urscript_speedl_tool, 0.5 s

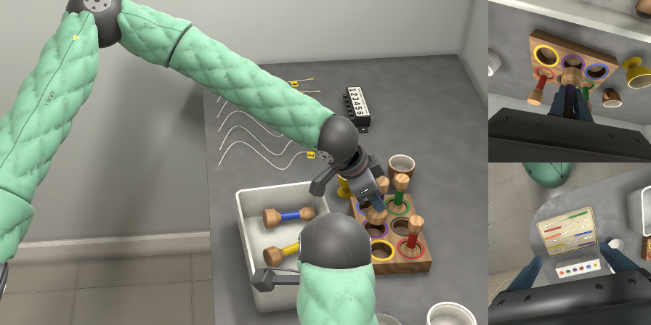R 98 832 539, 0 100 0, -2 0 100, 110. L 262 1014 1009, 49 87 8, -15 0 99, 17. Camera 1131, -1 67 74, 100 1 0

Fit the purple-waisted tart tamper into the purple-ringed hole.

speedl(in_tool([0.000, 0.000, 0.001, 0.00, 0.00, 0.00]), a=5) # right
rq_move(0) # right
speedl(in_tool([0.023, -0.003, 0.045, 0.02, 0.01, -0.01]), a=5) # left
rq_move(255) # left
